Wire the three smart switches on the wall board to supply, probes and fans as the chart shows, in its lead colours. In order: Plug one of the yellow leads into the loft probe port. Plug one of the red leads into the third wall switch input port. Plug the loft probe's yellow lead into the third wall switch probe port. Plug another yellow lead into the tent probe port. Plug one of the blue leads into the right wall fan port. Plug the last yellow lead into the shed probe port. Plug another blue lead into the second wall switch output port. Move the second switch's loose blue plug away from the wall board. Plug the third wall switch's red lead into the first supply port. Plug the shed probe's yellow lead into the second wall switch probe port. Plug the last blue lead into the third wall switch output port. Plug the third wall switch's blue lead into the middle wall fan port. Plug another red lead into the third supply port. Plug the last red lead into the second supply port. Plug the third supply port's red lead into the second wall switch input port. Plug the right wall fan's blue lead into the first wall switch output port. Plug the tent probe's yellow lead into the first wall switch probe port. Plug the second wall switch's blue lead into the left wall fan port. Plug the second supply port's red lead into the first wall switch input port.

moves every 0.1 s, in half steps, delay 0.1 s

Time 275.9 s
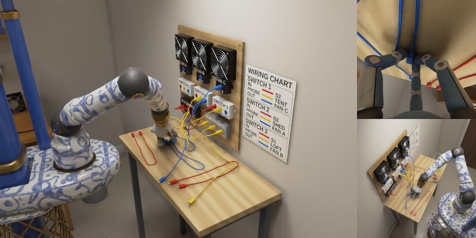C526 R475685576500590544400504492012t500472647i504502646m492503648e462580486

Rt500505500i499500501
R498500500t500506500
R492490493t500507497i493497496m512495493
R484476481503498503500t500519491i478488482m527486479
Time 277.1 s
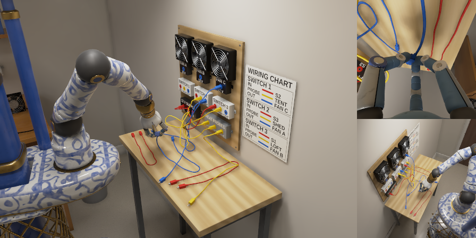C526 R468663557514589544403503525004t500479645i503501645m494502647e431558471

R520452451500536502500t500529482
R526454449500536502500
R530456450500536500500
R530458450500536500500
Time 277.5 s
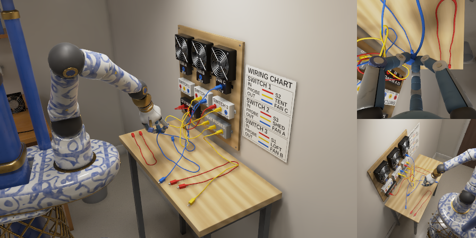C526 R474653546525589538414502551004t500479645i503501645m494502647e416554467

R536458449500536500500
R542460450500536500500
R553464454500534500500
R568468455500532500500t500527484i467481465m538480462
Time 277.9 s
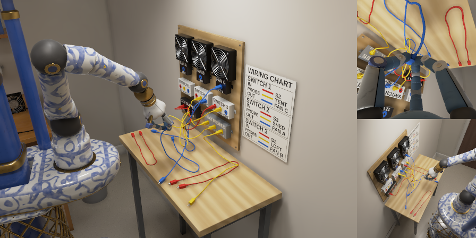C526 R483644535534589531431502572004t500479645i503501645m494502647e408551467

R580474462500526500500t500521489i472484474m533483471
R588478473498522498500t500523487i470483471m534482468
R593484486498524498500t500526485i468481466m537480463
R591488496500526500500t500529482i465480461m540479457
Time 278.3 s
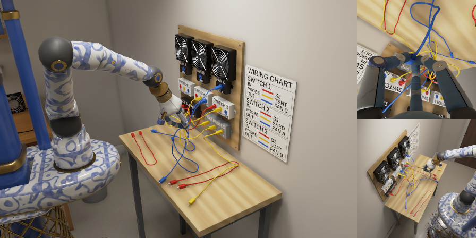C526 R502639528539589523446502584005t500479645i503501645m493502647e416550472

R572490511507528505500m540479458
R552494523514526509500
R550500534517522511500t500527485i467481466m538480462
R558502539516516509500t500521489i472484474m533483471
